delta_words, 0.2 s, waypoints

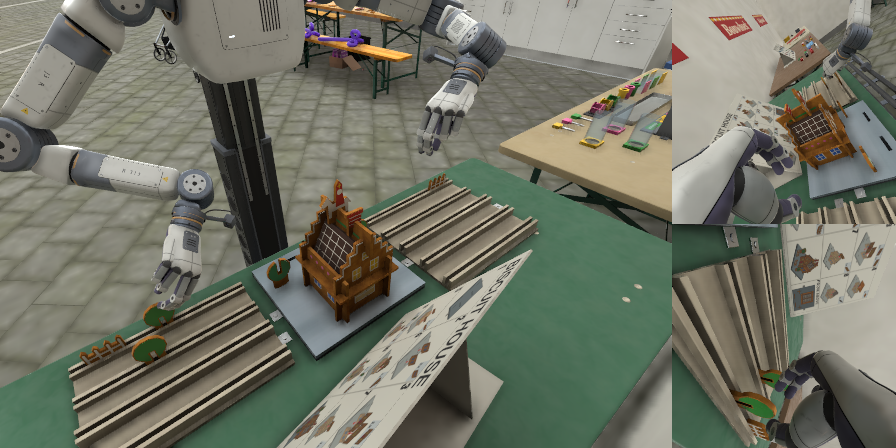R -358 532 450, -62 64 -45, 59 1 -81, 32, tips 15 23 124, 24 70 125, 6 70 125, -10 41 66, -21 39 59. L 190 345 681, -14 97 -18, 60 23 76, 31, tips 15 -24 124, 24 -70 125, 7 -70 125, -10 -40 66, -21 -39 60. Base. Camera 618, -2 63 78, 100 4 0

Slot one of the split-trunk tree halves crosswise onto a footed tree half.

R down 13 close 9t500505500i500495500m500496500r500500499l499500499 L right 0 open 1t500500500i500499500r500500499l499500500 B500500500
